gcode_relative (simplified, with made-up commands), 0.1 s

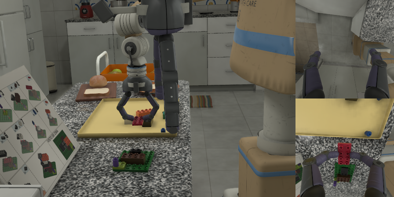R 355 -288 68, 0 0 -100, -99 14 -1, 25, tips 0 -22 130, 0 20 130. L 334 424 324, 0 0 -100, 0 -100 0, 126, tips 0 75 146, 0 -74 147. Base. Camera 383 944 473, -5 -96 -26, -100 6 -4

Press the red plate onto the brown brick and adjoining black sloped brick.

T1 G91 G1 X3.1 Y23.0 Z0.3 A0.1 B-0.5 C-0.8 S10.3
T2 G91 G1 X0.1 Y0.4 Z-0.2
